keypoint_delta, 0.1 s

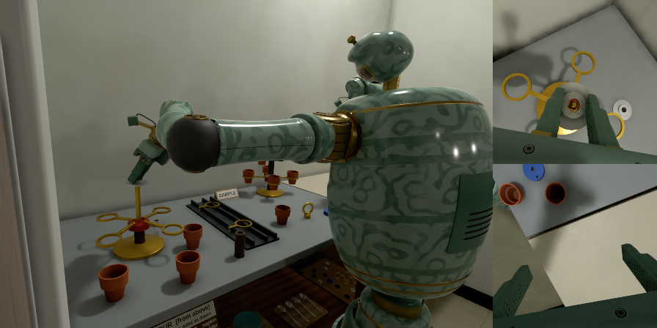R 466 91 1202, 0 100 1, -50 -1 87, 110. L -296 194 727, -57 82 7, 11 -2 99, 27. Base. Camera 408, 1 20 98, 100 -4 0

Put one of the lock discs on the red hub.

R500500500 L500504500498499491500499510 B500500500
